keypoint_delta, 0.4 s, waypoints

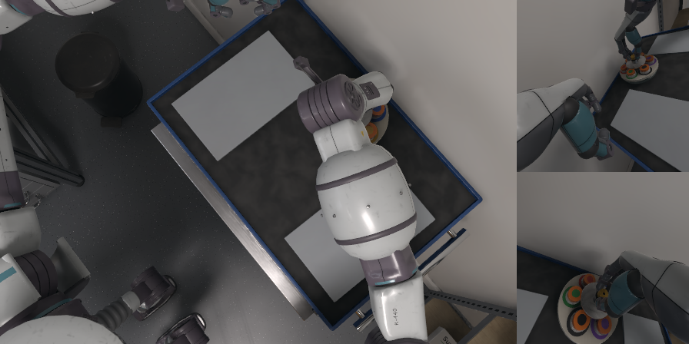R 208 936 302, -2 100 1, 90 1 44, 15, tips 21 41 153, 34 75 154, 9 77 154. L -33 887 492, 0 100 1, -100 0 -7, 25, tips 24 -27 133, 25 -90 135, 9 -54 93. Base. Camera 1042, 0 99 17, 100 0 0

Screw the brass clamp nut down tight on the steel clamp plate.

R498500503517501520491500473t501511497i499493498m500493498 L500500500505499500496499500t500501500i501500500m500500500 B500500500
